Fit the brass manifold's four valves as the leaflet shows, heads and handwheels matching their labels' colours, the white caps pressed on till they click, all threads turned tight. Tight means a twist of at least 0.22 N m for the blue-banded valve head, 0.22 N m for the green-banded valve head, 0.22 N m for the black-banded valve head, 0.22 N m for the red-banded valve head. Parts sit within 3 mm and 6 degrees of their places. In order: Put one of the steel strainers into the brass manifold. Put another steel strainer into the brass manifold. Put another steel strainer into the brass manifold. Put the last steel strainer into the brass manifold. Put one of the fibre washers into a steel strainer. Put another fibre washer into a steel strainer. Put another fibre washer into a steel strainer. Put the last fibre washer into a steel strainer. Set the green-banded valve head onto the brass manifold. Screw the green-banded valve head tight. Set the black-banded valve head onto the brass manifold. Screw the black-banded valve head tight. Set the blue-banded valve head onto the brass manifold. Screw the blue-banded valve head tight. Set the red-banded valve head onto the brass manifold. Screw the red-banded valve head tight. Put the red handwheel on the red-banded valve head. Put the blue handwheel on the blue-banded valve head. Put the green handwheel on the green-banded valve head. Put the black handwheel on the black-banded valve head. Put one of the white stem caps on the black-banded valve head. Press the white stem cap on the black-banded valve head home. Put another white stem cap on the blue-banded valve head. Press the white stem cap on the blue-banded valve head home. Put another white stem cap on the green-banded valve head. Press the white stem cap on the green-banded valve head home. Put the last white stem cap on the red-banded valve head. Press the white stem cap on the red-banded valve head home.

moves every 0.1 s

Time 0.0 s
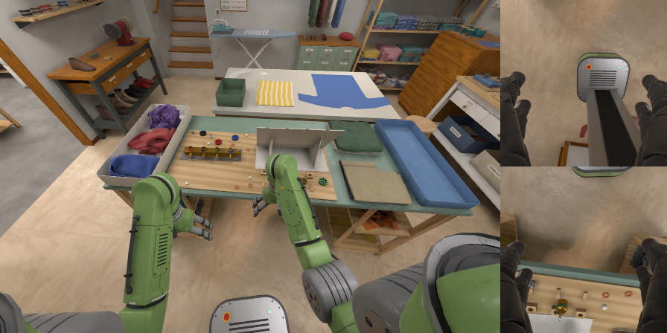C550 R521664336500600500401500490126t518426647i518574647m482574647r482426647e542618264 L447649305500600500599500510126t518574647i518426647m482426647r482574647e449614233

R500499499 L500499499
R507502500
R518506503
R532509506
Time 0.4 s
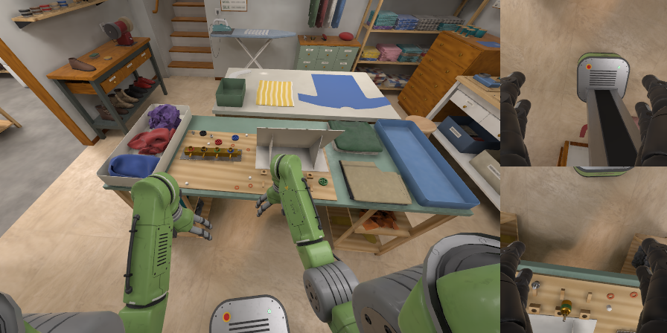C550 R527666338500600500401500489126t518426647i518574647m482574647r482426647e543619264 L447649305500600500599500510126t518574647i518426647m482426647r482574647e449614233

R544511508 L501500499
R551510508
R553506507
R554503504
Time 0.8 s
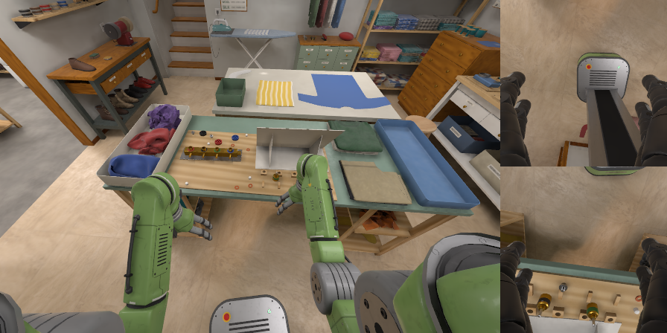C550 R548670341499600500401499490126t518426647i518574647m482574647r482426647e546620265 L447649305500600500599500510126t518574647i518426647m482426647r482574647e449614233

R554501500
R554500495
R553498491e509495498
R552499486e509494497
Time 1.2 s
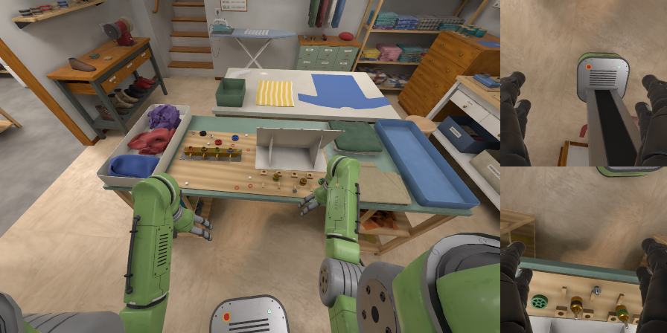C550 R572671339499600500401499489126t518426647i518574647m482574647r482426647e551619266 L447650305500600500599500510126t518574647i518426647m482426647r482574647e449615233

R551499482
R550499479
R549499476e509504496
R547500472
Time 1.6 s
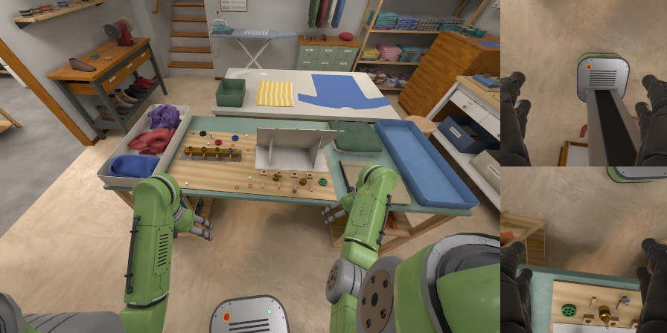C550 R594671330499600500401499489126t518426647i518574647m482574647r482426647e555618264 L447650305500600500599500510126t518574647i518426647m482426647r482574647e448615233

R545499470
R542498466
R539499462
R534500458e503502490
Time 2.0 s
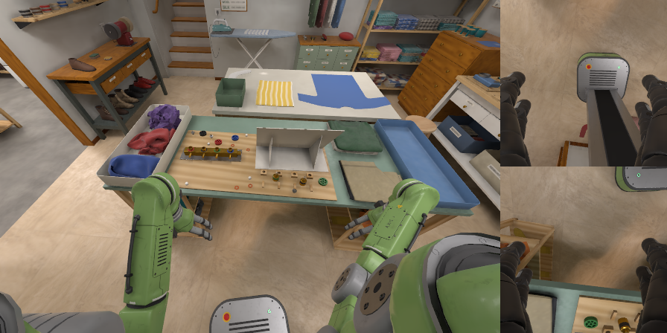C550 R612670315499600501401499489126t518426647i518574647m482574647r482426647e558618261 L447649305500600500599500510126t518574647i518426647m482426647r482574647e448614233

R529499455e500503488
R523499452e496502486
R516499448e492503485
R509498446e487502485
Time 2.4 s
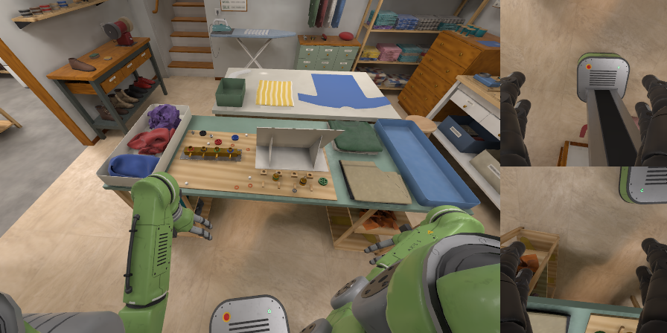C550 R621670293500600501401500489126t518426647i518574647m482574647r482426647e557619255 L447649305500600500599500510126t518574647i518426647m482426647r482574647e448614233

R503496446e485502486
R499494446e483502488
R496493446e483503490
R495493455e486500494
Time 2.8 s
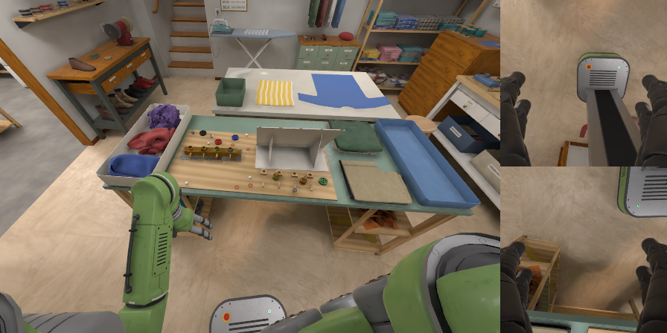C550 R621667270500600501401501490126t518426647i518574647m482574647r482426647e549620250 L447649305500600500599500510126t518574647i518426647m482426647r482574647e448614233

R495494466e490499497
R496496480e495501499
R498498491
hold
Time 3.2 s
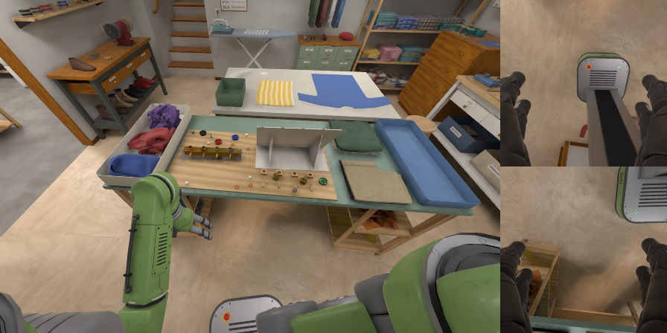C550 R620665263500600500401500490126t518426647i518574647m482574647r482426647e546620249 L447648305500600500599500510126t518574647i518426647m482426647r482574647e448614233

R500500500
hold
B502501499
B508502495
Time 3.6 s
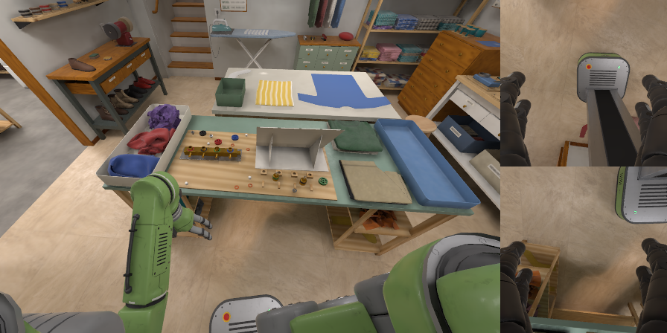C550 R620666263500600500401500490126t518426647i518574647m482574647r482426647e546620249 L447648305500600500599500510126t518574647i518426647m482426647r482574647e448614234

B516504490
B524507485
B531509480
B538510476
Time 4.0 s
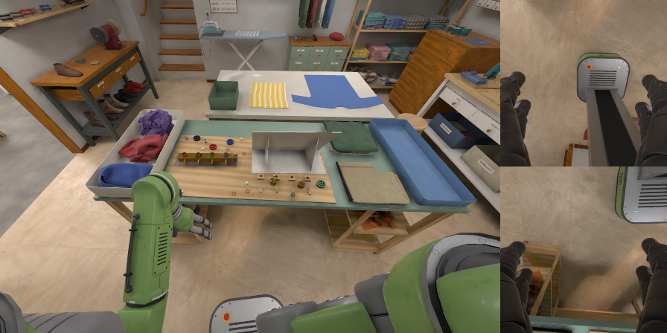C550 R620666264500600500401500490126t518426647i518574647m482574647r482426647e547620248 L447648306500600500599500510126t518574647i518426647m482426647r482574647e449614232

B544512472
B549513469
B553514466
B558515464
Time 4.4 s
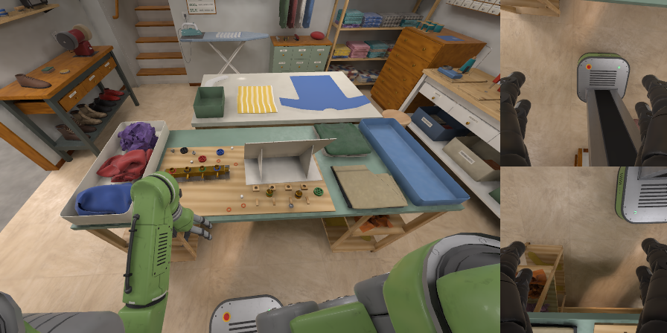C550 R620666263500600500401500490126t518426647i518574647m482574647r482426647e548620247 L447648305500600500599500510126t518574647i518426647m482426647r482574647e450614230

B560516462
B562516461
B562515461
B562515461
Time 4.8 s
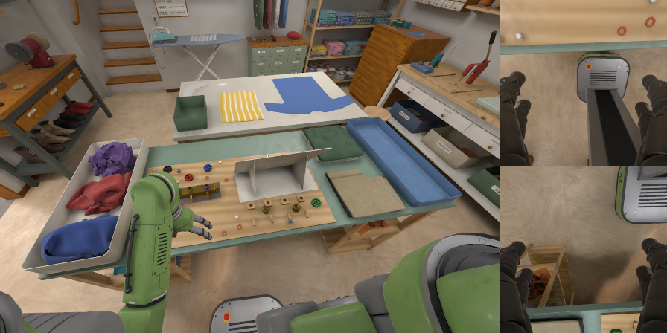C550 R621665263500600500401500490126t518426647i518574647m482574647r482426647e548620246 L447649305500600500599500510126t518574647i518426647m482426647r482574647e450614229

B559515462
B557515463
B553514466
B549513469
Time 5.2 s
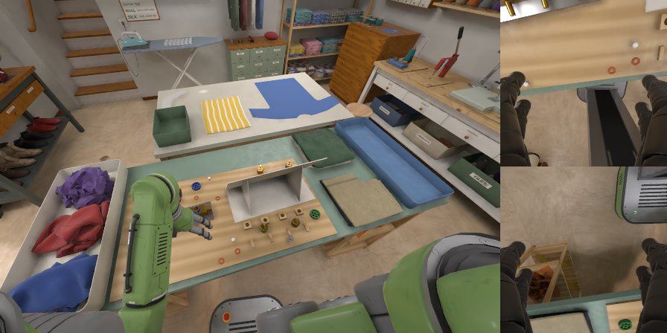C550 R620666263500600500401500490126t518426647i518574647m482574647r482426647e548620246 L447649305500600500599500510126t518574647i518426647m482426647r482574647e450614230

B543512473
B537510477
B530508481
B523507485
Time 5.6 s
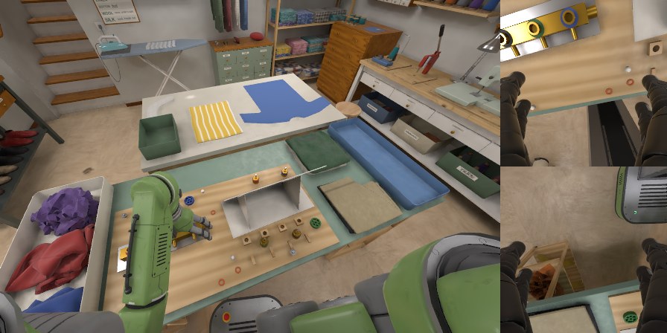C550 R621666262500600500401500490126t518426647i518574647m482574647r482426647e547620247 L447649304500600500599500510126t518574647i518426647m482426647r482574647e450614230

B515505490
B507502495
hold
hold
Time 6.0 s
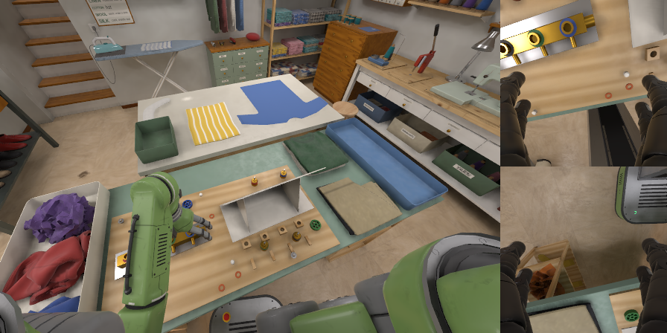C550 R620666263500600500401500490126t518426647i518574647m482574647r482426647e547620248 L447648304500600500599500510126t518574647i518426647m482426647r482574647e449614233

hold
hold
hold
hold
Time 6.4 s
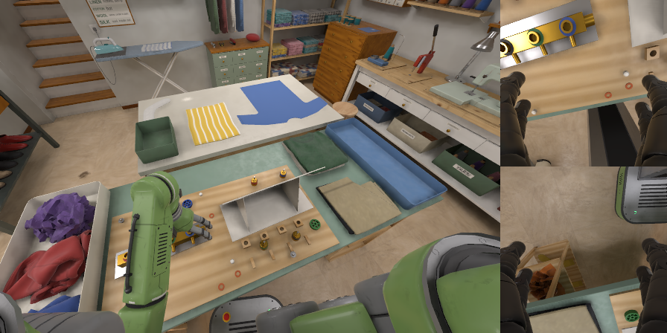C550 R620666263500600500401500490126t518426647i518574647m482574647r482426647e546620249 L447648305500600500599500510126t518574647i518426647m482426647r482574647e448614233

B494499500
B482496500
B471493499
B468492499
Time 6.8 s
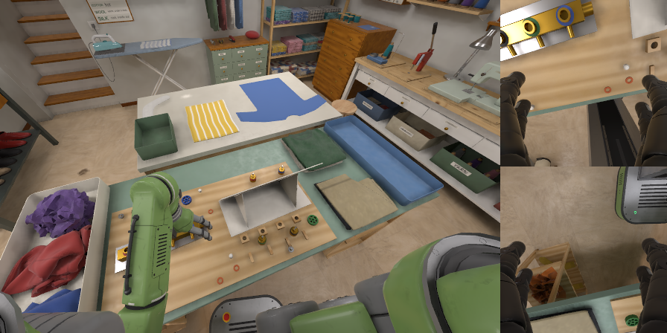C550 R621665261500600499401500489126t518426647i518574647m482574647r482426647e547620248 L447649303500600500599500510126t518574647i518426647m482426647r482574647e449614232

B474494500
hold
hold
hold
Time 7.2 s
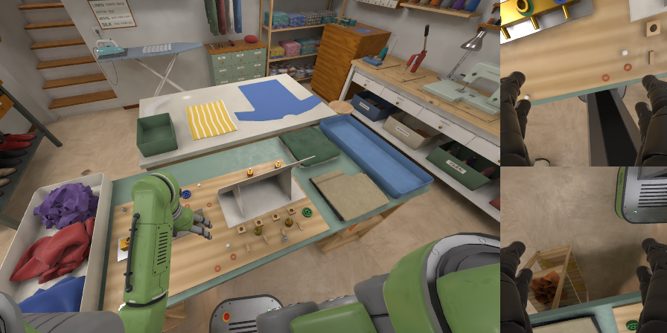C549 R620666265500600500401500490126t518426647i518574647m482574647r482426647e545620252 L446648307500600500599500510126t518574647i518426647m482426647r482574647e447614237

hold
hold
hold
hold
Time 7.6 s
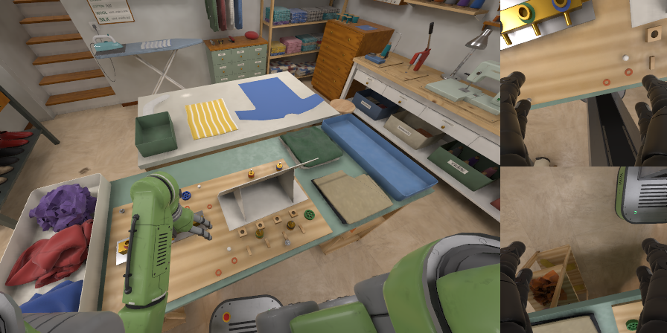C550 R620666262500600500401500490126t518426647i518574647m482574647r482426647e547620248 L447648304500600500599500510126t518574647i518426647m482426647r482574647e449614232

hold
hold
hold
B501501500
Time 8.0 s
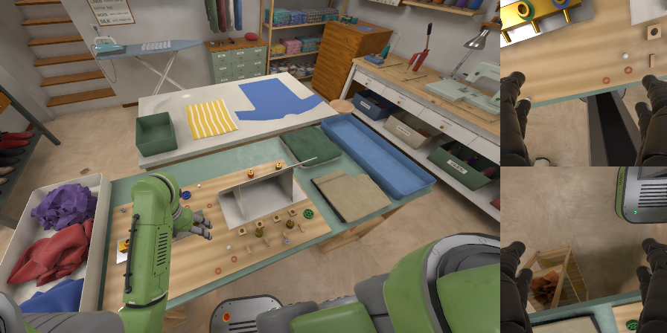C550 R620666263500600500401500490126t518426647i518574647m482574647r482426647e547620249 L447648305500600500599500510126t518574647i518426647m482426647r482574647e448614233

B508507500
B519516500
B530525500
B537532500
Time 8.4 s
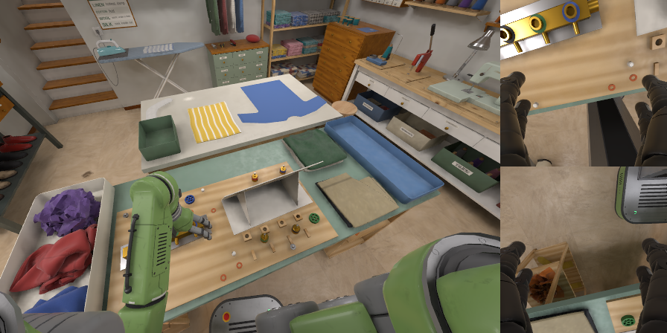C549 R619666264500600501401500490126t518426647i518574647m482574647r482426647e546620249 L445648306500600501599500510126t518574647i518426647m482426647r482574647e448614234

B539534500
B537531500
B529525500
B517515500
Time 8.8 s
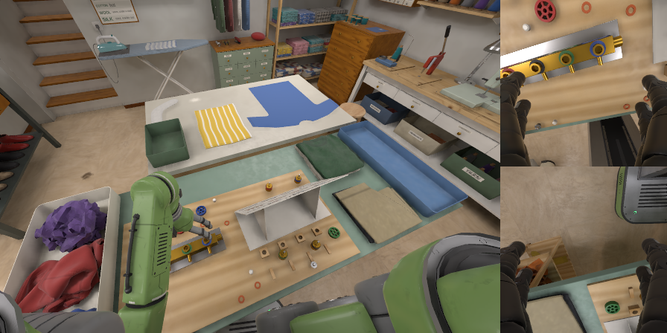C550 R622665262501600499401501490126t518426647i518574647m482574647r482426647e551620245 L448649304501600499599499510126t518574647i518426647m482426647r482574647e453614229

hold
hold
hold
hold
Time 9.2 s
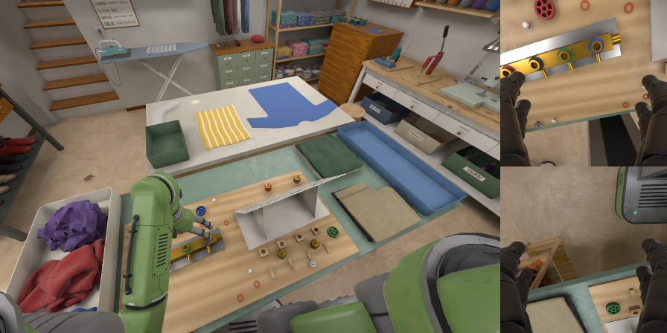C549 R620666264500600500401500490126t518426647i518574647m482574647r482426647e545620251 L446648305500600500599500510126t518574647i518426647m482426647r482574647e447614235

hold
hold
hold
hold
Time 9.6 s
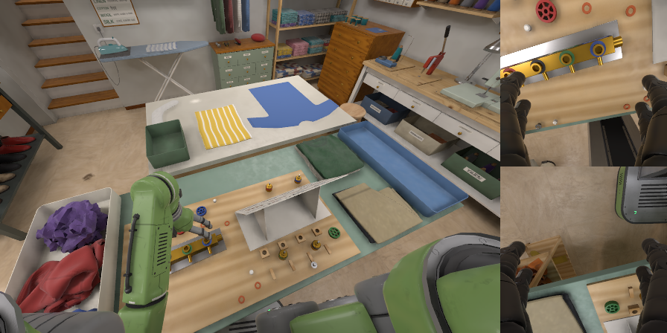C550 R621665263500600500401500490126t518426647i518574647m482574647r482426647e547620248 L447649305500600500599500510126t518574647i518426647m482426647r482574647e449614233

hold
hold
B501493500
B502481500
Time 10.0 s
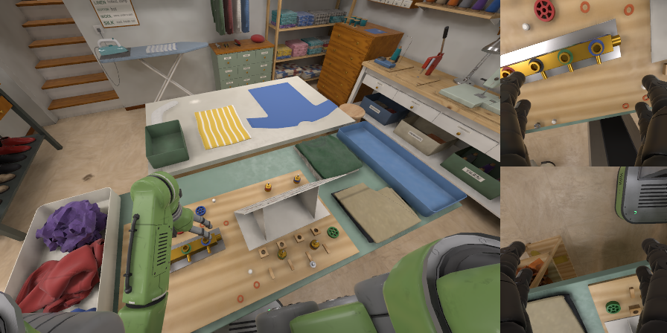C550 R621665263500600500401500490126t518426647i518574647m482574647r482426647e547620249 L447649305500600500599500510126t518574647i518426647m482426647r482574647e449614234

B503470500
B504467500
B503473500
B502486500
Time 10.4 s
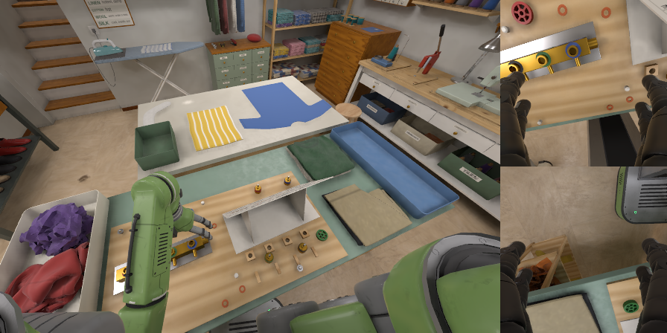C550 R619667263499600500401499490126t518426647i518574647m482574647r482426647e543620248 L446648305499600500599501510126t518574647i518426647m482426647r482574647e444614232

hold
hold
hold
hold
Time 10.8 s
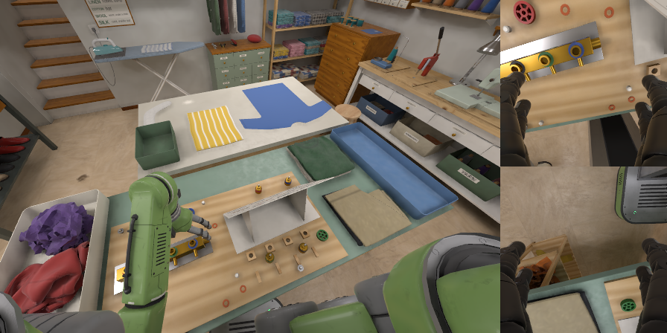C550 R621665263501600500401501490126t518426647i518574647m482574647r482426647e548620249 L447649305501600500599499510126t518574647i518426647m482426647r482574647e451614234

hold
hold
hold
hold
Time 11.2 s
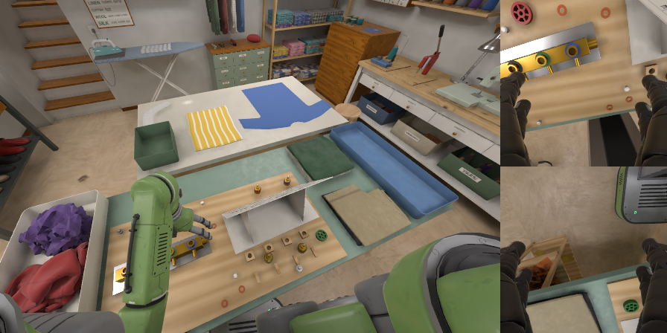C550 R620666263500600500401500490126t518426647i518574647m482574647r482426647e545620249 L446648305500600500599500510126t518574647i518426647m482426647r482574647e447614233

hold
L495503508501499500500
L496503520500496500500
L498503532500491500500
